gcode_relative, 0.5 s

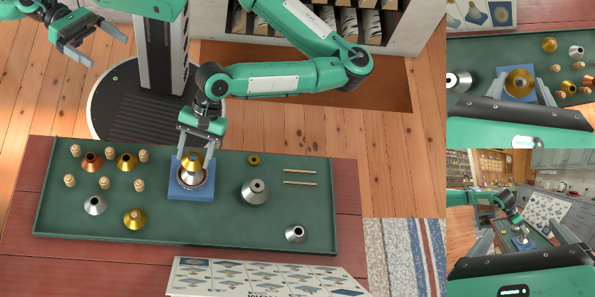R 408 39 317, 35 93 -7, 91 -32 25, 110. L 538 282 139, 56 -6 -83, -11 -99 0, 57. Base. Camera 1094 404 1233, -48 -5 -88, -22 97 7

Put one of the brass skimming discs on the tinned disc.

T2 G91 G1 X0.3 Y-0.6 Z-48.4 A0.0 B0.0 C0.0 S47.6
